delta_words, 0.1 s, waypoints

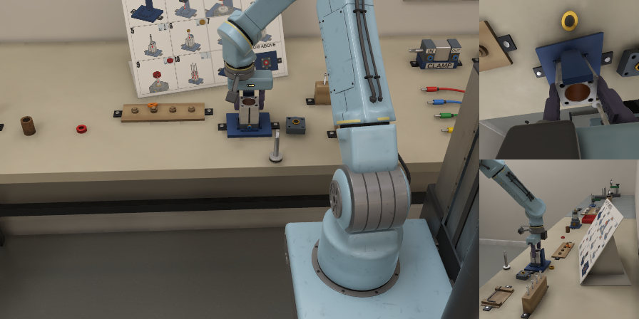R 6 831 1160, 0 100 0, 100 0 5, 47. Camera 901, 1 66 75, 100 -1 0

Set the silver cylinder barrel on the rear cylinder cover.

R right 0 tipaway 0 open 10
